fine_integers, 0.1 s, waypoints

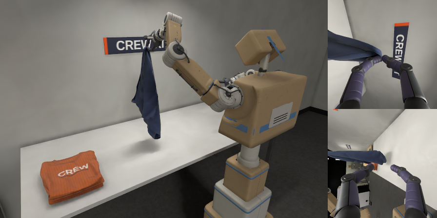R 517 -225 1169, 42 82 -39, 0 -42 -91, 39, tips 0 -28 146, 0 27 147. L 597 329 1520, 91 0 -42, 42 0 91, 0, tips 0 6 146, 0 -9 145. Base. Camera -554 991 1633, 77 -52 -37, -56 -83 1
51707,-22489,116897,-19731,2790,-4363,3872,0,-2785,14636,0,2747,14686,59661,32894,151991,15286,15196,9683,0,0,630,14610,0,-920,14467,0,0,0

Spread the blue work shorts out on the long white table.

51714,-22535,116887,-19728,2791,-4364,3812,0,-2789,14634,0,2753,14681,59657,32835,152054,15314,15218,9662,0,0,-2184,12772,0,2791,12040,-39,49,9
